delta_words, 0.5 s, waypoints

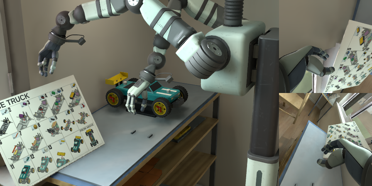R -14 606 1461, 0 100 -1, -82 -1 -57, 26, tips 12 20 104, 20 59 106, 6 58 105, -8 34 55. L -345 455 1472, -7 83 -56, 72 -34 -60, 34, tips 13 -16 104, 20 -63 105, 5 -63 105, -8 -34 56. Base. Camera 772, 0 35 94, 100 1 0

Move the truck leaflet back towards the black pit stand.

R near 1 tipaway 0 open 1t500500500i501499500m500500500r500500499 L left 46 down 13 near 41 tipnear 1 cw 2 tipright 1 open 1t500500500i500500500m499500500r500500500 B500500500
